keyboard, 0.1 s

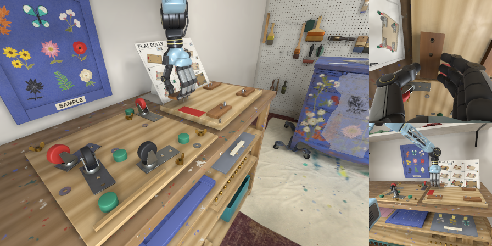R -37 240 712, 0 100 -1, 81 -1 -59, 44, tips 0 -37 175, 30 32 178, 0 31 178, -30 29 178. Base. Camera 321, -2 48 88, 100 4 0

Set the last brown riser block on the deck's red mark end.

> f2 x15
